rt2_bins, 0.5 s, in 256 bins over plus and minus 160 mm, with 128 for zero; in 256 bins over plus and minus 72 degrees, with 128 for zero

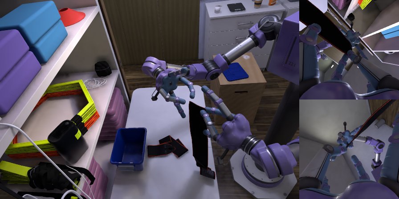R 693 -169 539, 0 100 -8, -100 0 1, 26, tips 0 -23 179, 146 0 158, 0 23 179, -145 0 158. L 695 -54 543, 0 -100 -9, 100 0 0, 0, tips 0 5 181, 115 0 177, 0 -14 183, -116 0 177. Camera 1078 303 1140, -30 -66 -69, -83 54 -15

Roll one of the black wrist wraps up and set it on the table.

0 128 128 128 128 128 128 221 128 128 128 128 128 128 128 128 128 128 128 128 128 128 128 128 128 128 255 128 128 128 128 128 128 128 128 128 128 128 128
